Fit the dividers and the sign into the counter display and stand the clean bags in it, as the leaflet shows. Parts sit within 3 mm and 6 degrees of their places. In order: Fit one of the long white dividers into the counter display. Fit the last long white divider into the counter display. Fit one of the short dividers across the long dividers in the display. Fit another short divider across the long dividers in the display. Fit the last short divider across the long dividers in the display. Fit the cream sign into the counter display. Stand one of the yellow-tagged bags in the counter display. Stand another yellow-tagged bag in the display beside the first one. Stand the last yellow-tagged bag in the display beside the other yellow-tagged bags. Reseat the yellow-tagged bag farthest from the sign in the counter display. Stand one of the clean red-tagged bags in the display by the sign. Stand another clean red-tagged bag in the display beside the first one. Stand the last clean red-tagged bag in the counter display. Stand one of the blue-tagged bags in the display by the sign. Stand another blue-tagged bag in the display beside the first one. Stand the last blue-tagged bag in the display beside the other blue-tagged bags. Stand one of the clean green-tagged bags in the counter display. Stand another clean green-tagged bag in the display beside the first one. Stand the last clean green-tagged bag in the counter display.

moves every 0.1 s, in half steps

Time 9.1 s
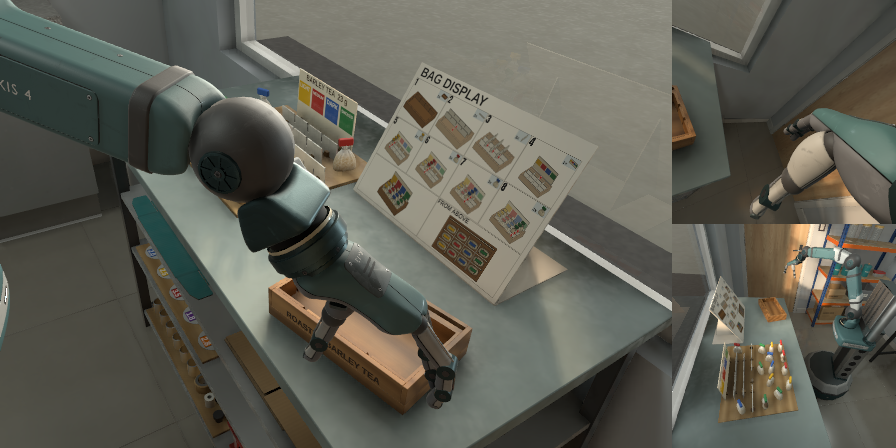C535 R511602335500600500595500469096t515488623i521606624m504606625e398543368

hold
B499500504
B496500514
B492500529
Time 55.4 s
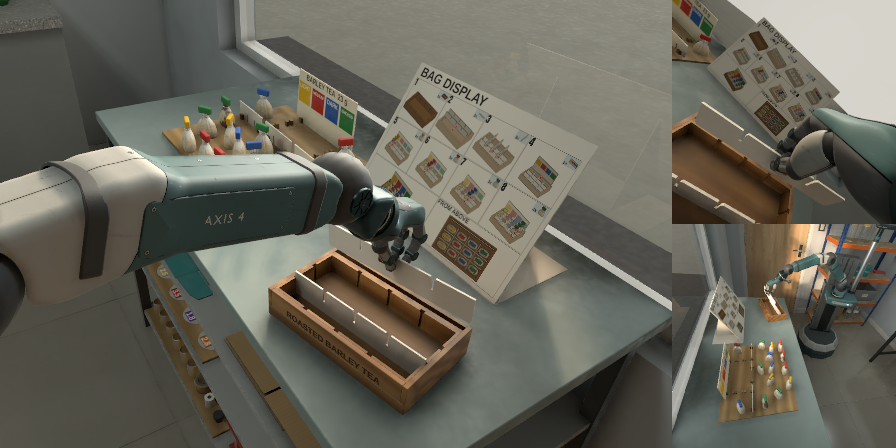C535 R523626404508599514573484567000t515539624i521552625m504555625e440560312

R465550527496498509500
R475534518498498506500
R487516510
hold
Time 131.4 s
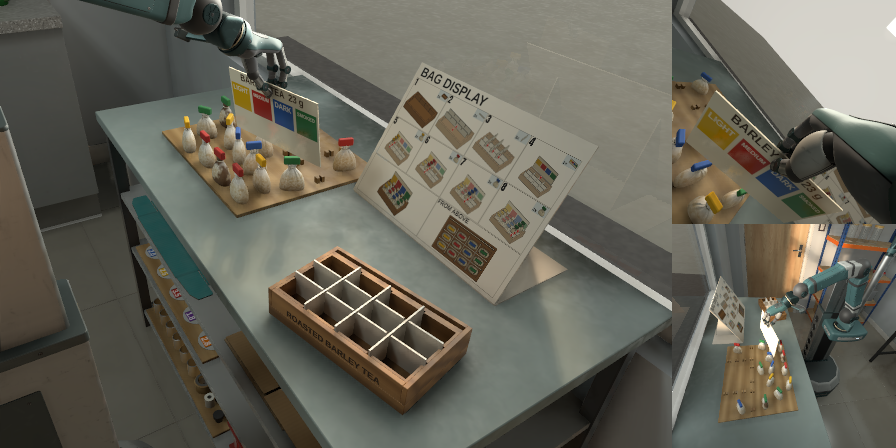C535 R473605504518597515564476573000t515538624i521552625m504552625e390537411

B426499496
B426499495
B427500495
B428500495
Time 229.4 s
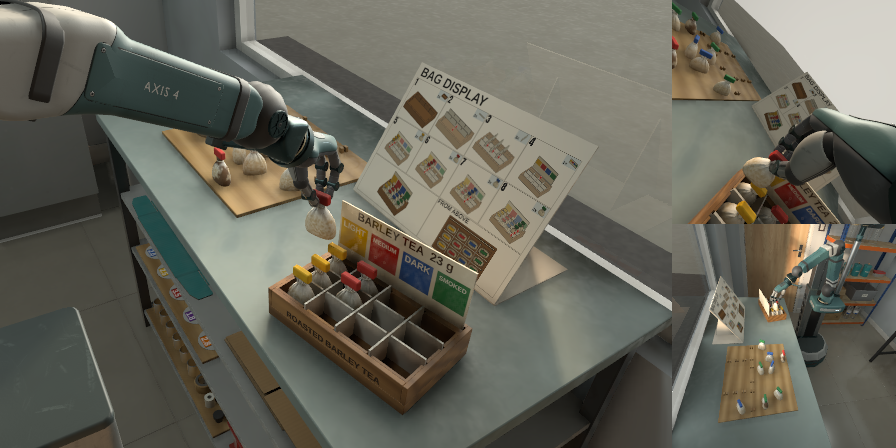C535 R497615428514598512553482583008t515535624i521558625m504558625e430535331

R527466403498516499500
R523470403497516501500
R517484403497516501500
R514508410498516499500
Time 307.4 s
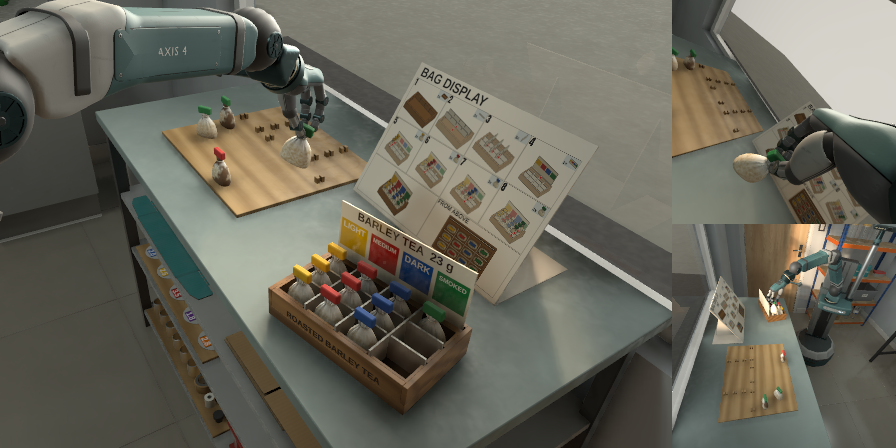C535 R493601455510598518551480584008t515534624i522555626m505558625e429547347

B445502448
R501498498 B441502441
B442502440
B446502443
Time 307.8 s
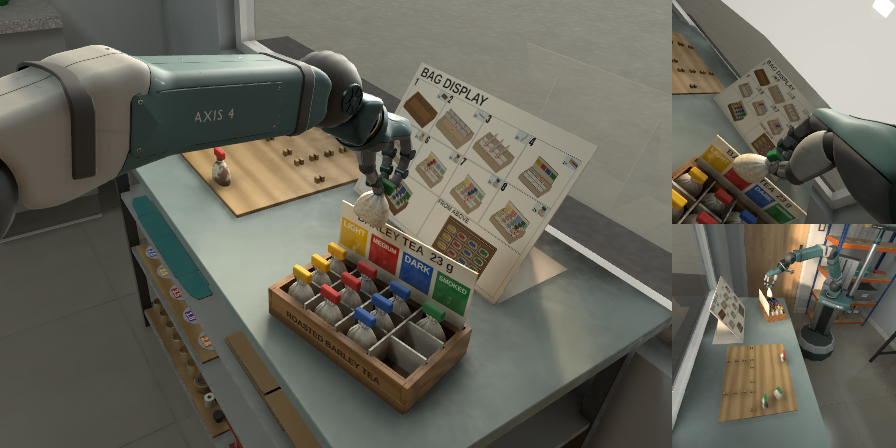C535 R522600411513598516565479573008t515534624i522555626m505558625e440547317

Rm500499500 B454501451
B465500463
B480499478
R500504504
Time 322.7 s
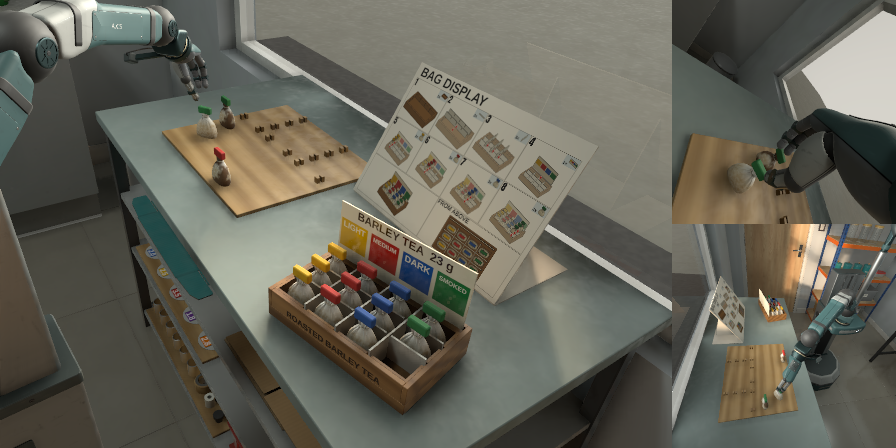C535 R423629564520597516506482598035t515522625i521572625m504571625e391569443

hold
hold
R504514502
R507528505
R510544508500502500500
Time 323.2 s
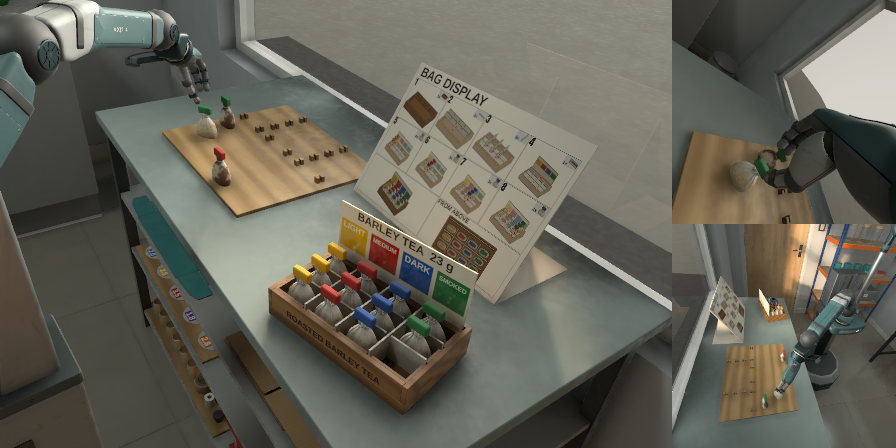C535 R423632564520597516506483598035t515522625i521572625m504571625e391570444

R510550508
R508546506
R507530505t500507500i500497501m500495501
R504514502m500495501
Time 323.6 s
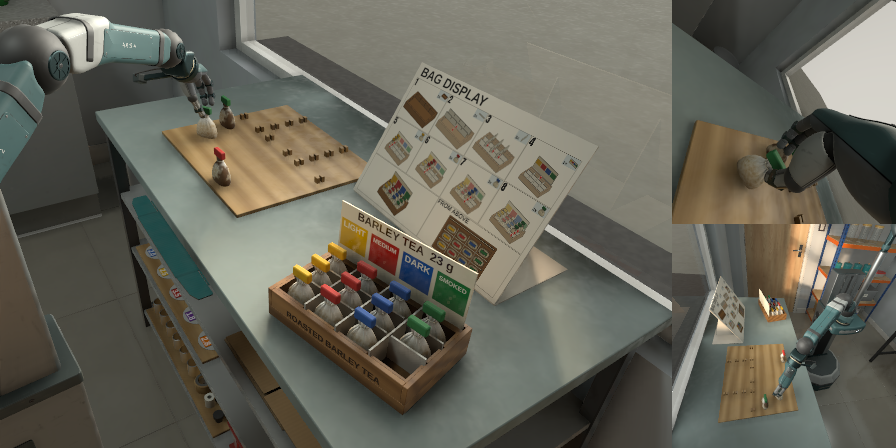C535 R425642566520597515507483598034t515522625i521572625m504571625e392575446

Rt500507500i500496500m500495500
Rt500506500i500494500m500494500
R500500500t500505500i500494500m500494500
Rt500504500i500495500m500494500
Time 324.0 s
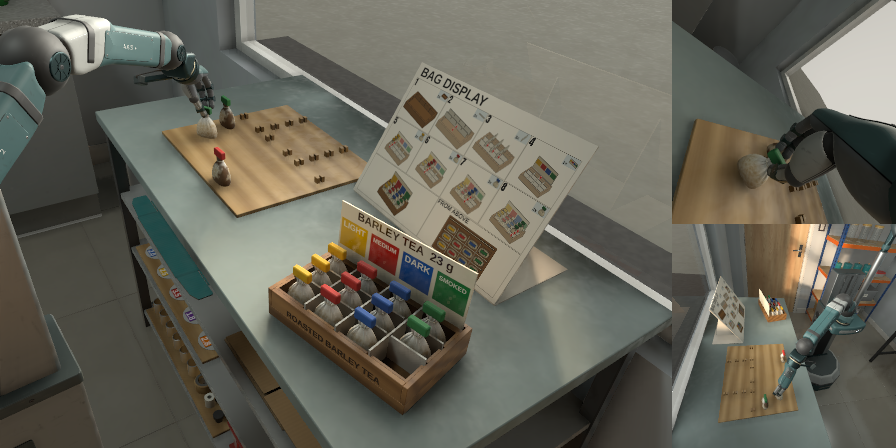C535 R425642566521597516507483598018t515531625i521565626m504563626e393575446

Rt500505500i500494500m500494500
Rt500505500i500494500m500494500
Rt500505500i500494500m500494500
Rt500501499i500493499m500493499
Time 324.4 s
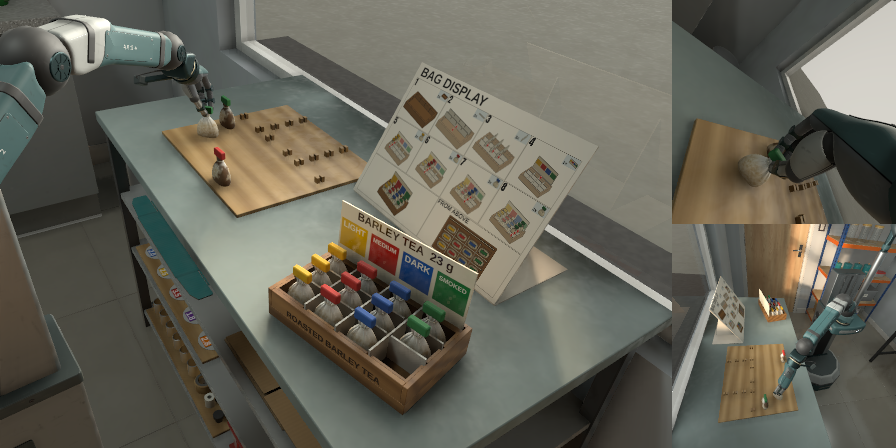C535 R425642566521597516507483598009t515534625i521560626m504557626e393575446

Rt500505499i500497499m500498499
Rt501509497i500496498m500498498
Rt501511497
Rt501511497i500496499m500497499
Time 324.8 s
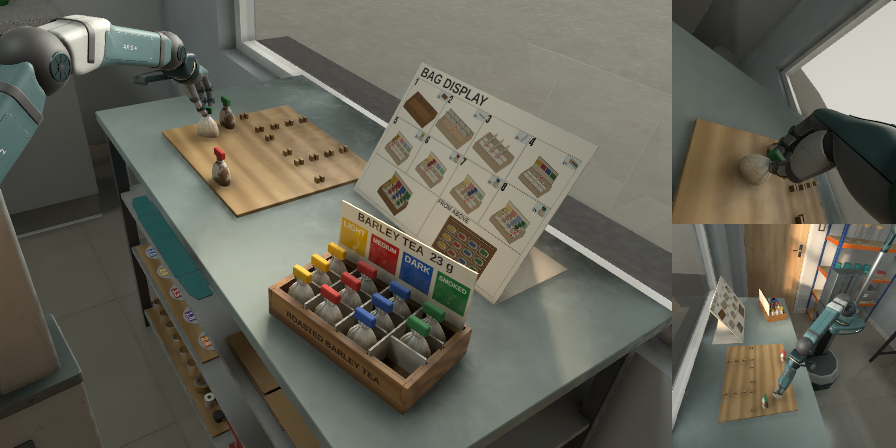C535 R425642566521597516507483598007t515535625i521558625m504556626e393575446

Rt500509498m500496499
hold
hold
R501484498
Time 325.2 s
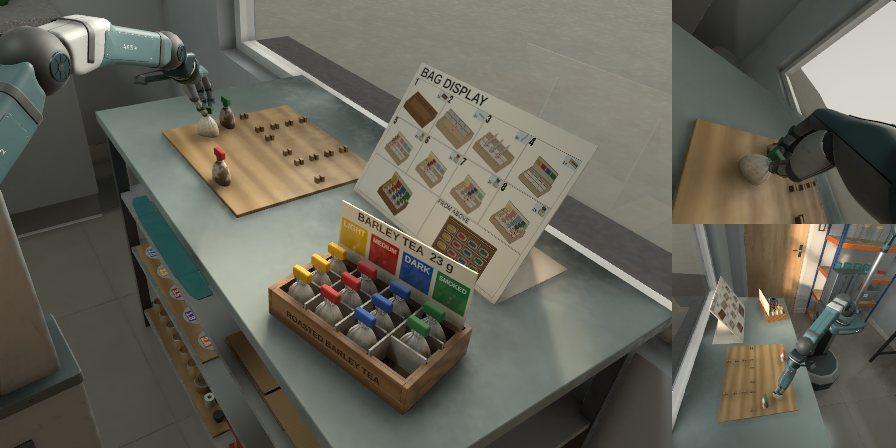C535 R425642566521597516507483598007t515535625i522558626m504556626e393575446

R502466496499498497500
R504446486498496495500
R508434475495494491500
R510426470494492489500
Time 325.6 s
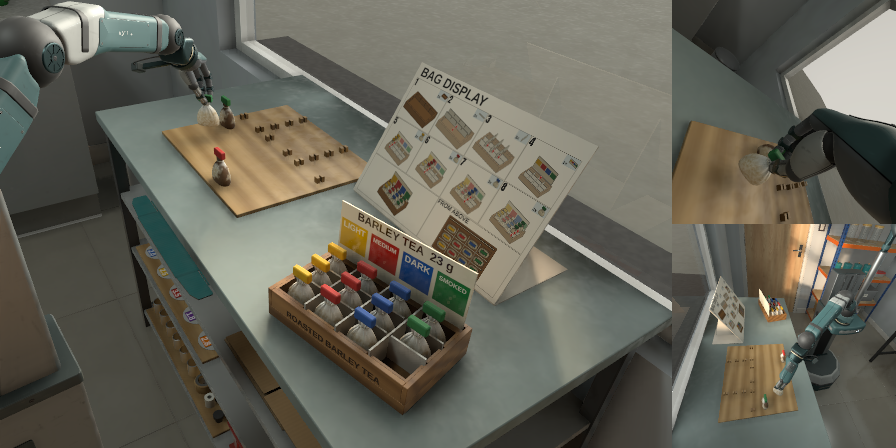C535 R426632563524596515503484599007t515535625i522558626m504556626e392570443

R511426468494490489500
R511442474495492491500
R507460483496494494500
R505482493
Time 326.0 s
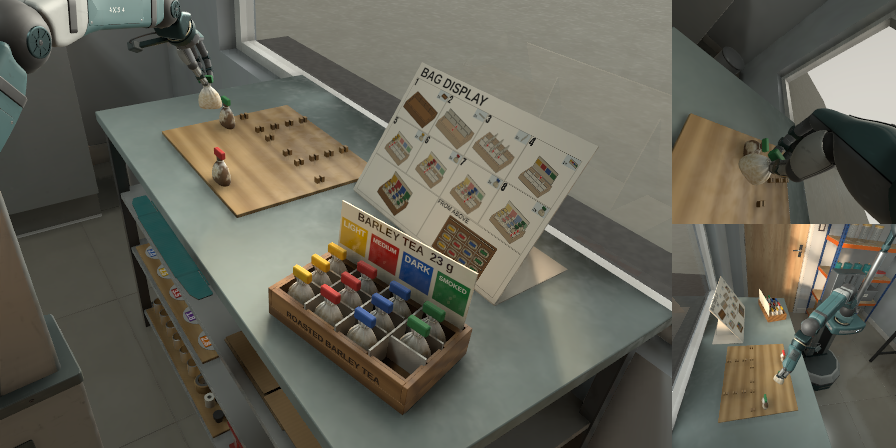C535 R428619558530595513497487599007t515535625i522558626m504556626e392563438

R503494497498500499500
hold
R500500500
B499500499
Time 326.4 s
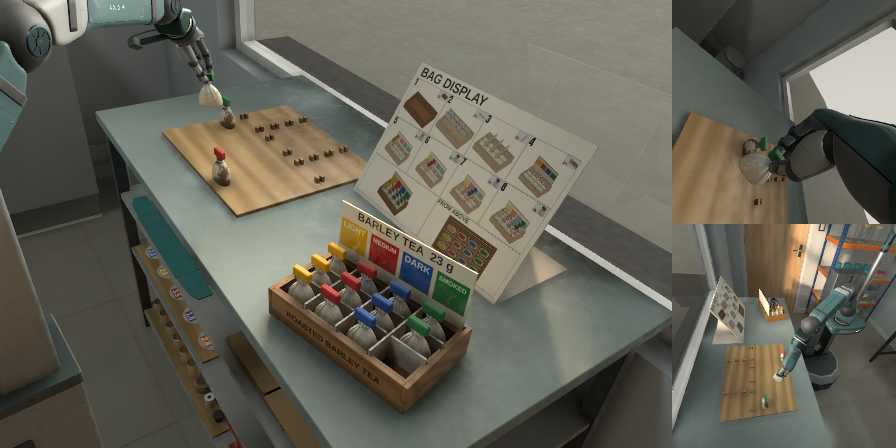C535 R429618557530595512497488599007t515535625i522558626m504556626e392563438

B494500494
B485500484
B474501471
R503498497 B463501458
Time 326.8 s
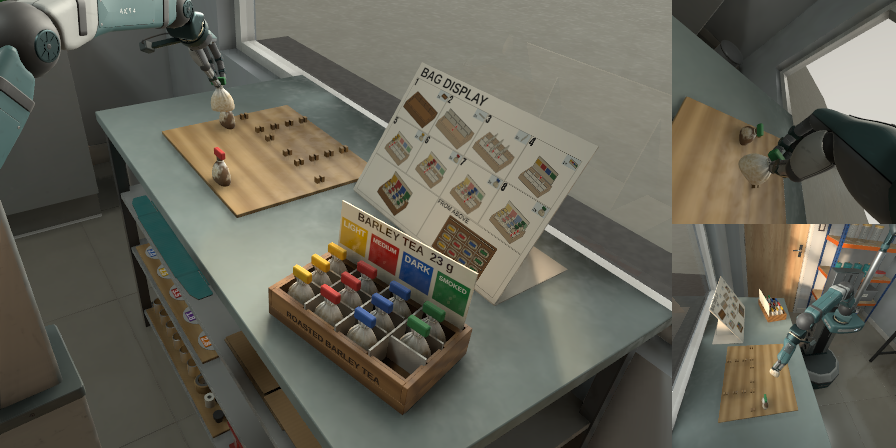C535 R440619550530595511501488599007t515535625i522558626m504556626e398563433

R503498497 B454502449
B446503441
R501498498 B440504435
B435504432
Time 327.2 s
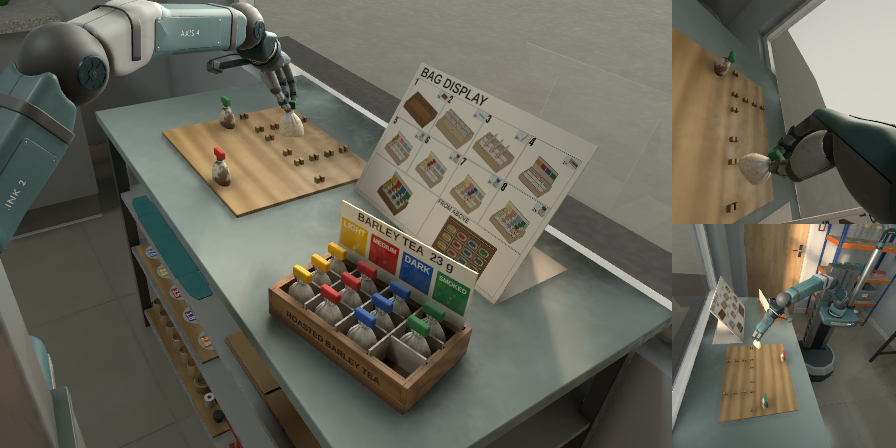C535 R484618519532595506518488598007t515535625i522558626m504556626e422563410

Rt501509497i499495498m500496498 B433505429
B432505428
B434505431
B437504436
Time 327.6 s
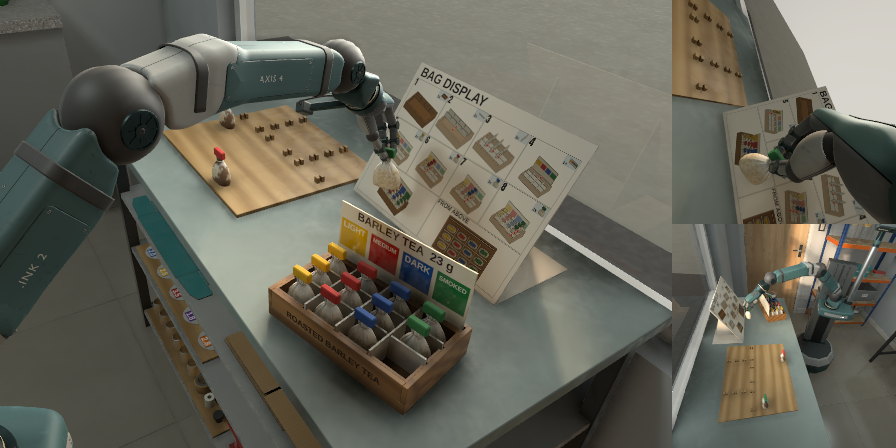C535 R530618469532595499538488592007t515535625i521558625m504556626e447563376

B442504440
B450503447
B458502457
B468502468
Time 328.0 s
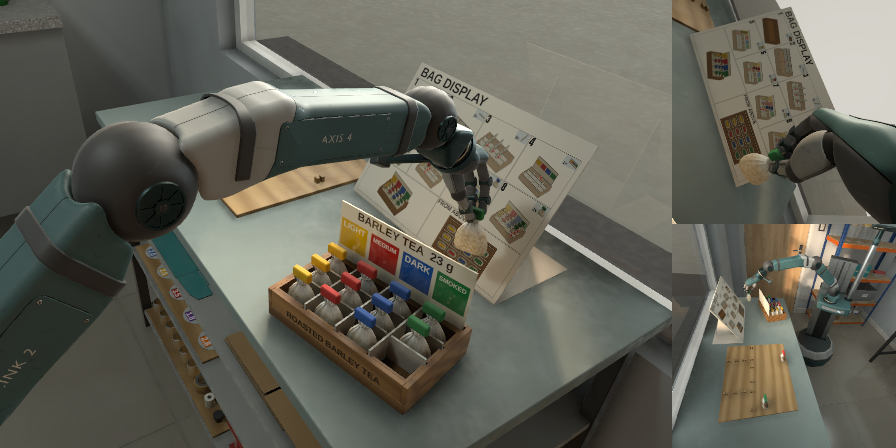C535 R557618425531595494553488584007t515535625i521558625m504556626e460563347

R499500502 B478501477
R499500502 B489501490
R498502506
hold
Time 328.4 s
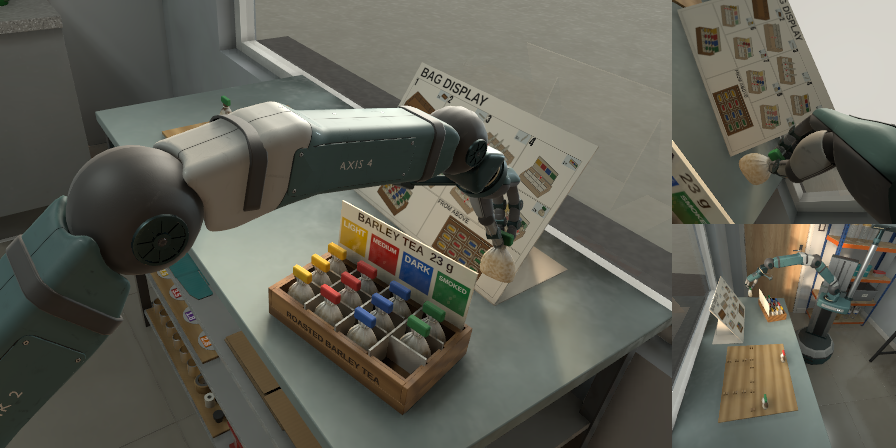C535 R562618413531595493556488582007t515535625i521558625m504556626e462563339

hold
hold
hold
hold
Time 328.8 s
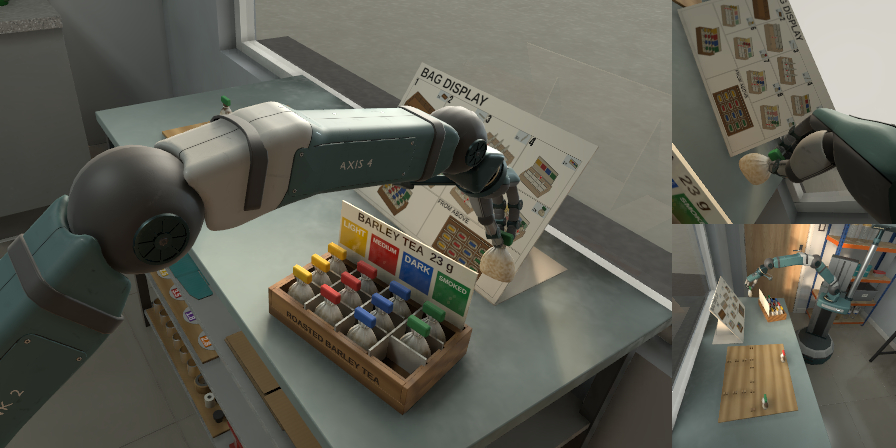C535 R563618413531595492556488582007t515535625i521558625m504556626e462563339

R500480500 B500500500
R500456500
R498428499
R496412494
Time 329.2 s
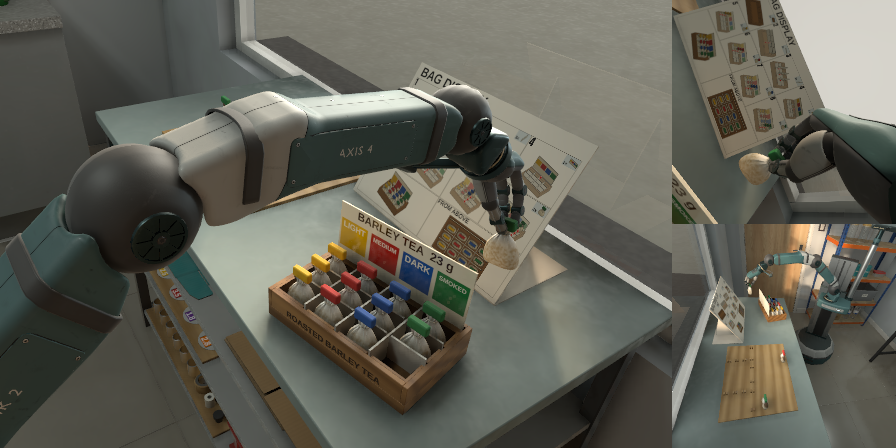C535 R563610413531595492556488582007t515535625i521558625m504556626e462563339

R481418477
R463440454
R447474435498502499500
R436502426
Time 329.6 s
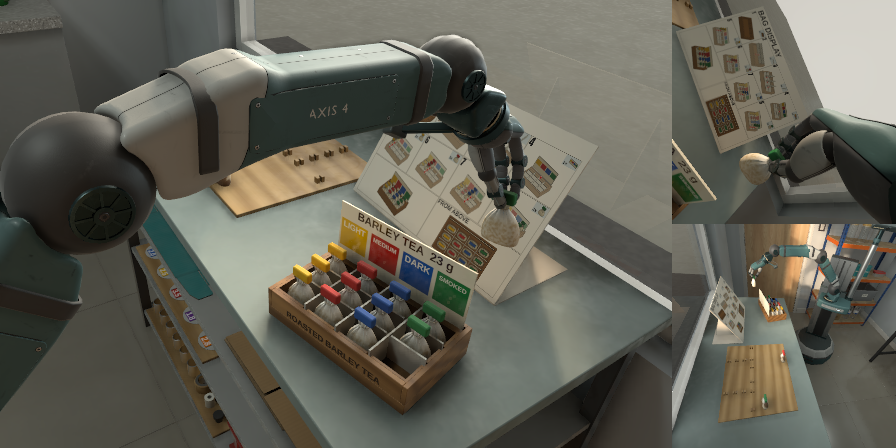C535 R556597405532594492556488582007t515535625i521558625m504556626e454552331

R432518424497502501500
R432520424497502501500
R432522424496502500500
R433524427
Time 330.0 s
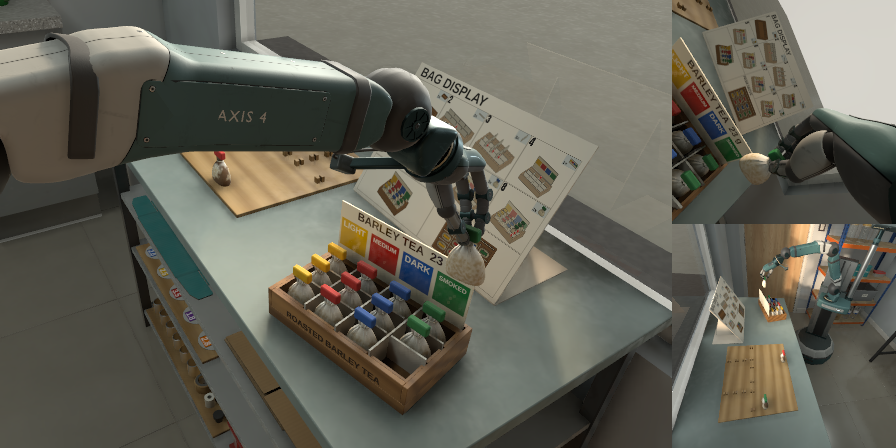C535 R541601388533594490557489581007t515535625i521558625m504556626e438540319

R438538435497502501500
R447556445497502501500
R467578465
R487588484
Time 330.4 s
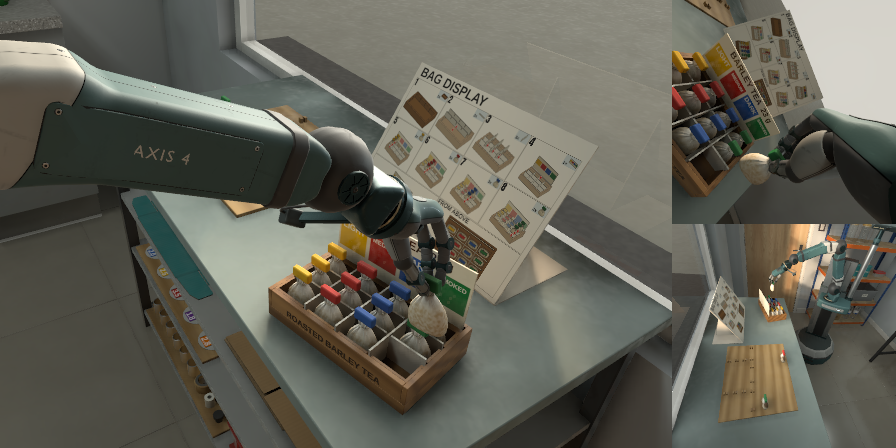C535 R529613377533594489558489581007t515535625i521558625m504556626e428536312

R498574495
R501550498
R498524499
hold
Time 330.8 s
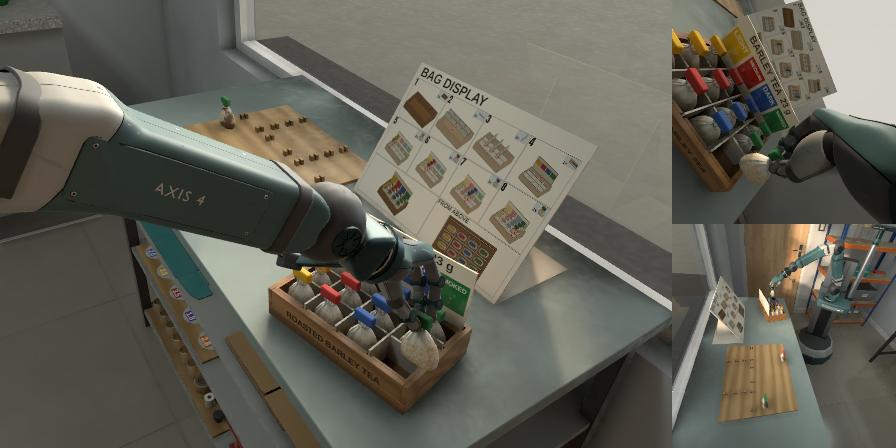C535 R529625376532594488558490581007t515535625i521558625m504556626e432537314

R500500500
R500500500
R499502502
R500510506494496504500
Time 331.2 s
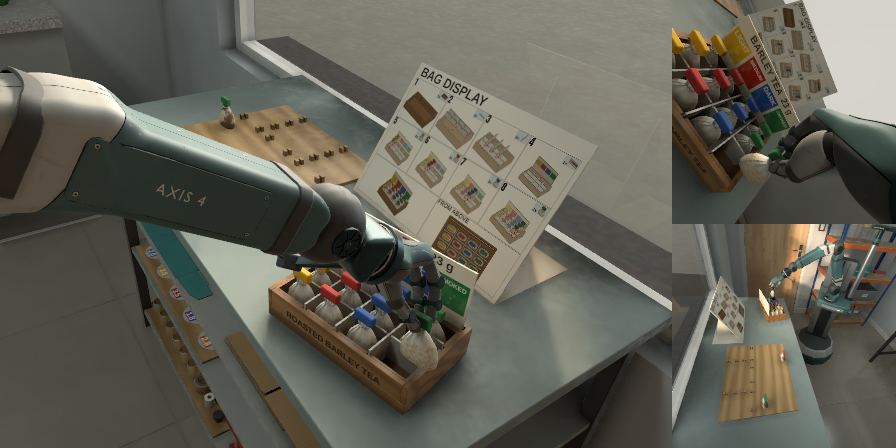C535 R529625376532594488558491581007t515535625i521558625m504556626e432537314

R499522508491494507500
R500540506493496506500
R498550504
R498550504
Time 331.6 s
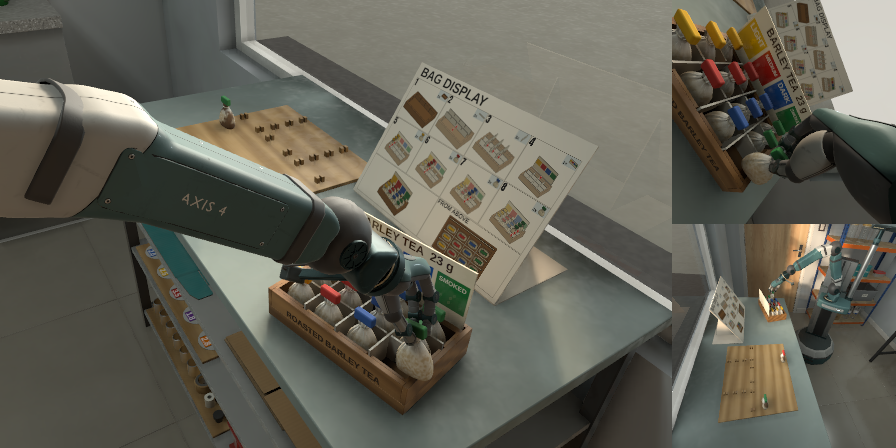C535 R529633378529594485556496583006t515535625i521558625m504556626e436539317

R498544504t500507498i500497499m500498499
R499530502t500502500i500499500m500499500
Rt501498501i500501500m500501500
Rt501496501i500503500m500503500
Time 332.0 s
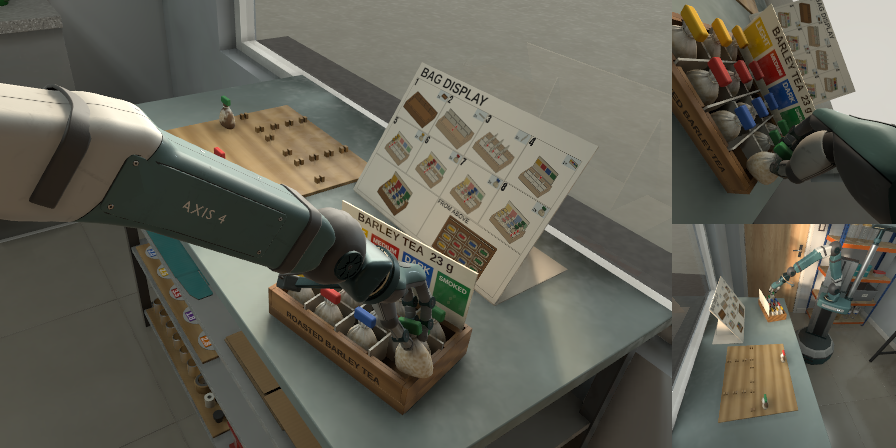C535 R528636378530594485556496583010t514533625i521560626m504557626e437540318

Rt501494501i500504500m500505500
Rt501497499i500505499m500508499
Rt500499498m501507499
Rt500500498i500503499
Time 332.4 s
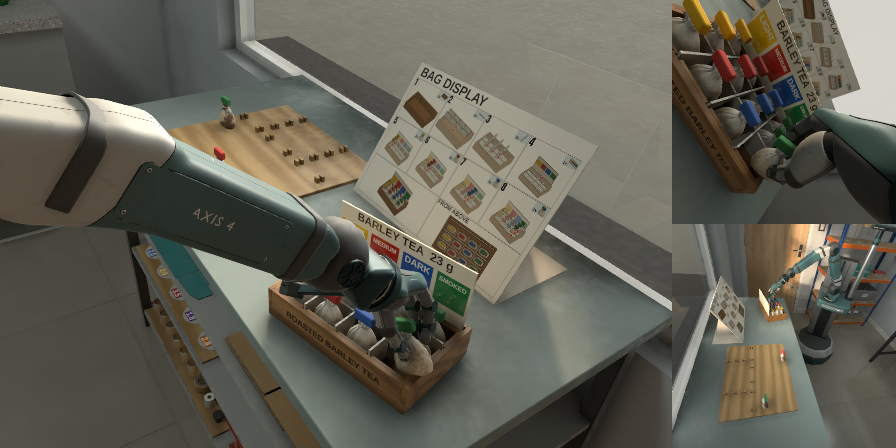C535 R528638378529594485556496583021t515528625i521565625m504564625e438540319

Ri500501500m500501500
Rt500501500i500501500m500501500
Rt500506500i500498500m500499500
Rt500507499i500496499
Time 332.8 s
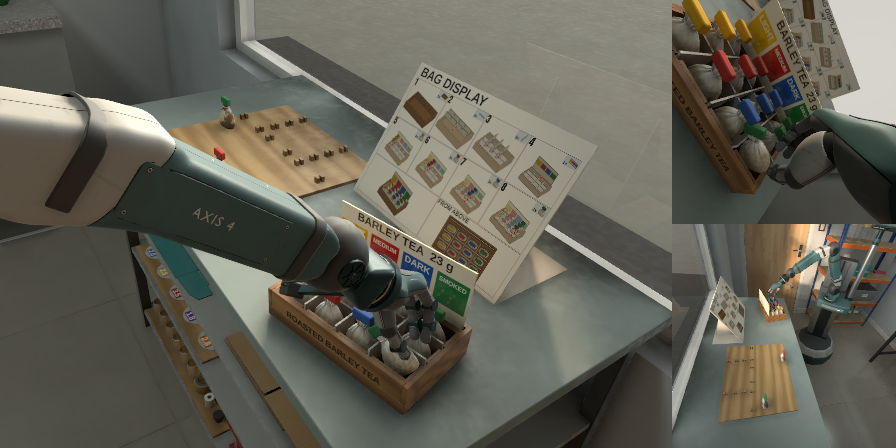C535 R528638378529594485556496583019t515531624i521566625m504565625e438540319

Rm500498500
Rt500504499
R500496500t500501500i500500501
R500482500t500501500i500499500
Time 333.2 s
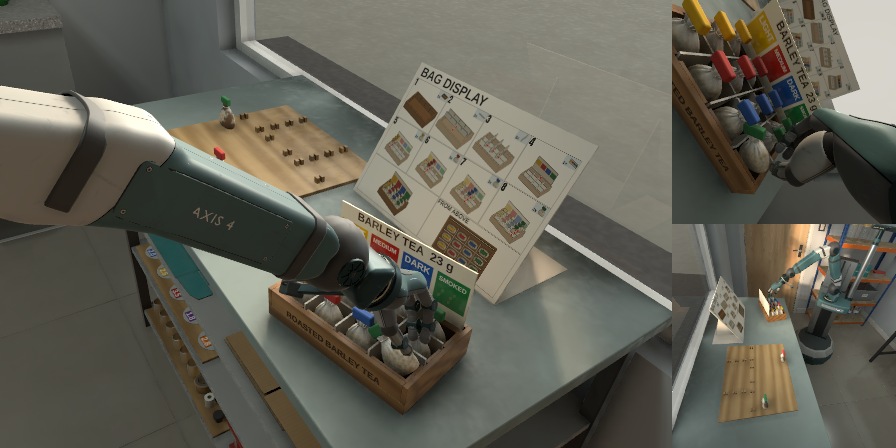C535 R528637378529594485556496583013t515535623i521563625m504564625e438540319

R498466504t500501500m500499500
R489462511507506505500t500502500i500498500
R481468520513512510500t500497501i500501501m500501500
R471476529519516512500t500501500i500499500m500499500
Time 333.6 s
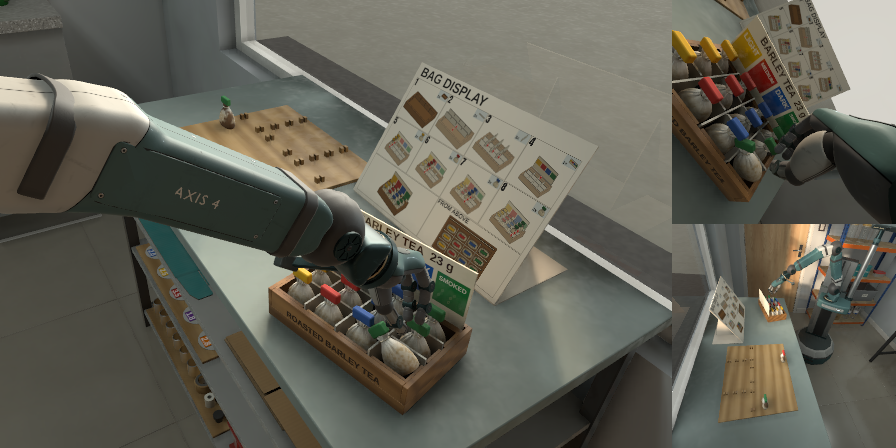C535 R525630381524596489561493579013t515535623i521562625m504563625e435539317

R466482534522520514500t500495501i500501500m500500501
R471490529519516512500
R478494521511512509500i500501501
R489498511507506505500
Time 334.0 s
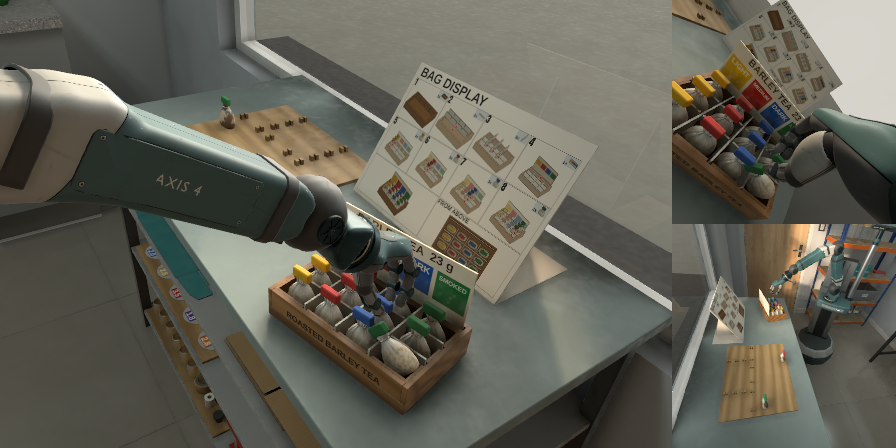C535 R520628386516599499570490571016t515532624i521563625m504563626e432538317

hold
R497500501
hold
hold
hold
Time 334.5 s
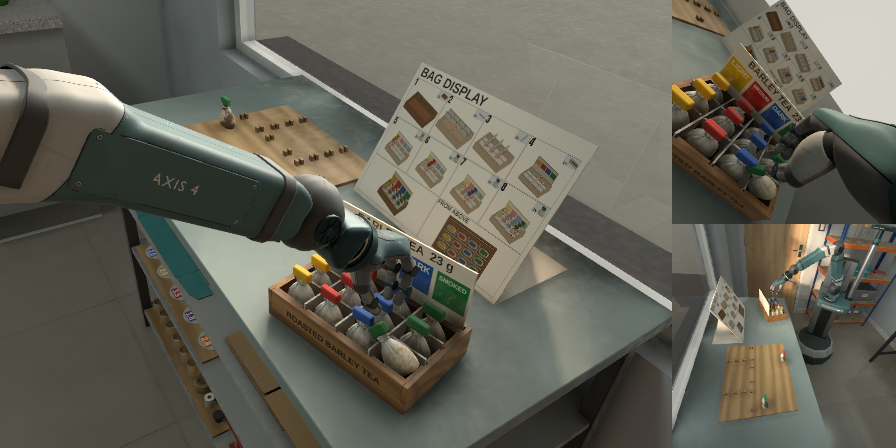C535 R519628387516599499570489571016t515531624i521563626m504563626e431538317

R500518500501500498500
R500534500502500496500
R500546500502500496500
R498548499502498496500
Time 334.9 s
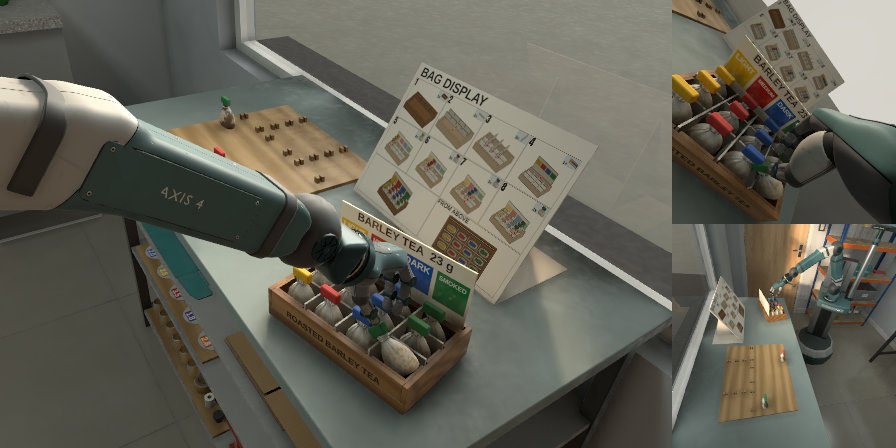C535 R519634387517598500570488571016t515531624i521563626m504563626e433539318

R498538499
R500524500501500498500
R500512500
hold
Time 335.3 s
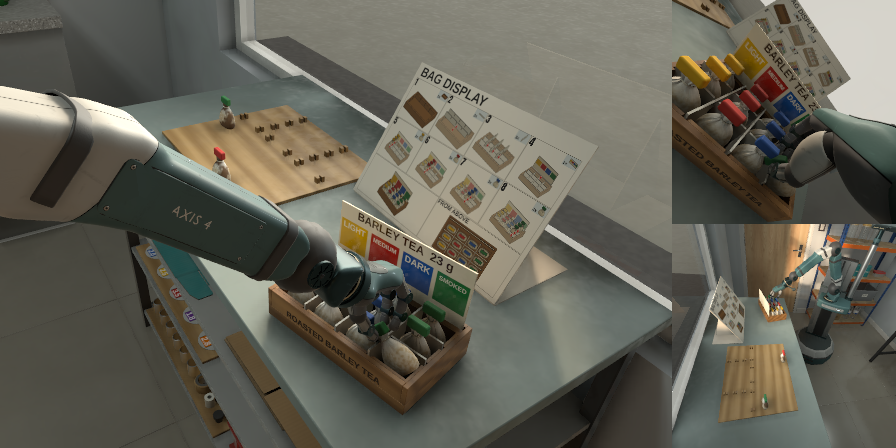C535 R519640387519598501569486571016t515531624i521563626m504563626e436540320

hold
Rt500504501i500494500m500494500
hold
Rt500505500i500494499m500494499
Rt500506499i500493499m500494499
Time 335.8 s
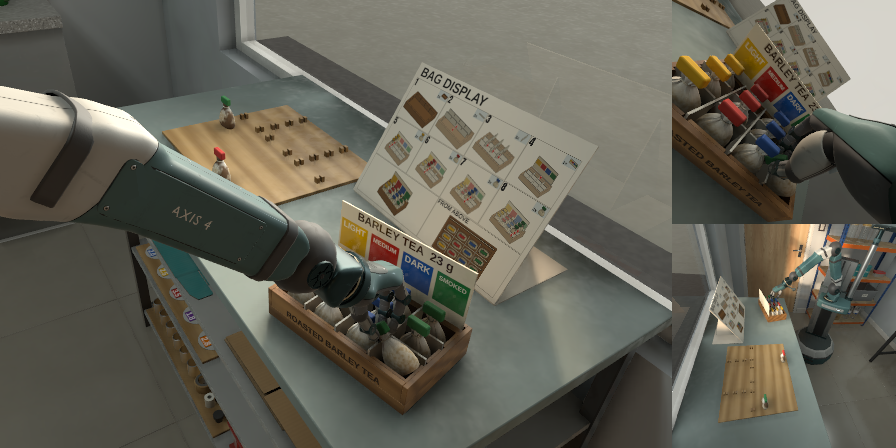C535 R519640387519598501569486571009t515534625i521558626m504558626e436540320

Rt500503499i500498499m500499499
Rt500507498i500496499m500498499
Rt500510497i499496498
hold
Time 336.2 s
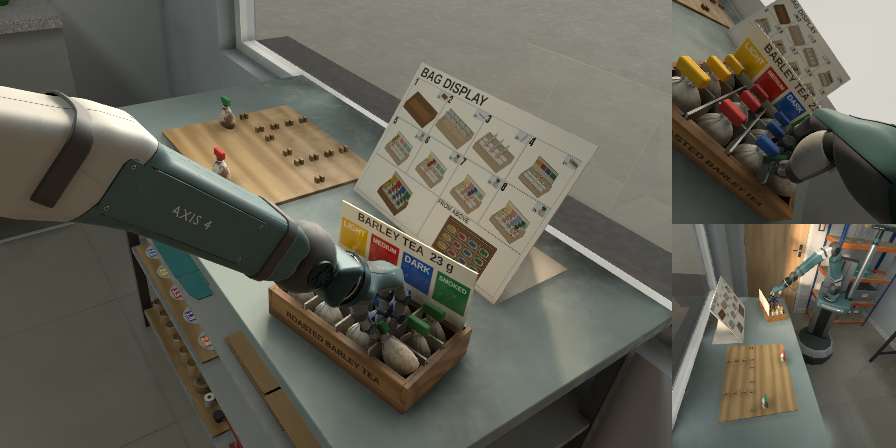C535 R519640387519598501569486571007t515535625i521557626m504557625e436540320

Rm500497499
Rt501508498
hold
hold
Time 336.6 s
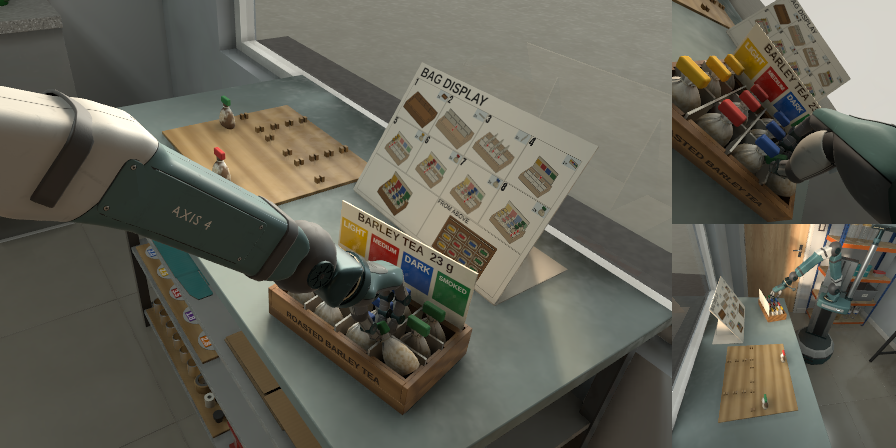C535 R519640387519598501569486571007t515535625i521557625m504557626e436540320

R503494497
R507488494500502500500
R510484491
R510482491500502500500
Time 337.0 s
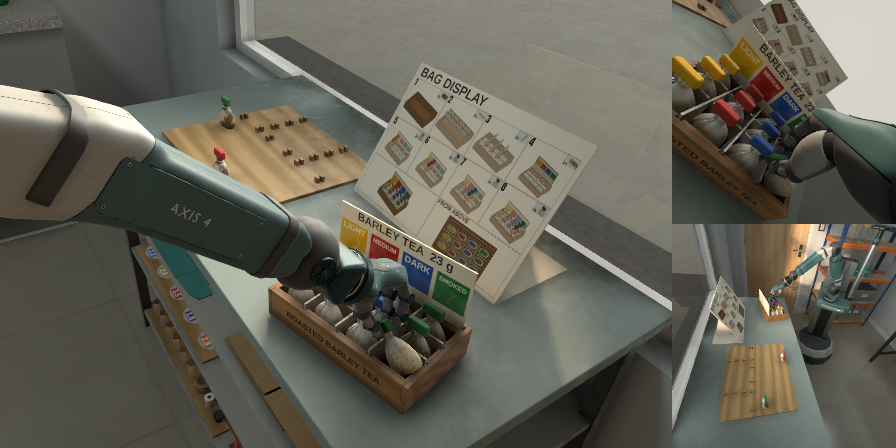C535 R520639386519598501570486570007t515535625i521557625m504557626e435539319

R508482492500502500500
R505482493500502500500
R503476497
R503470499
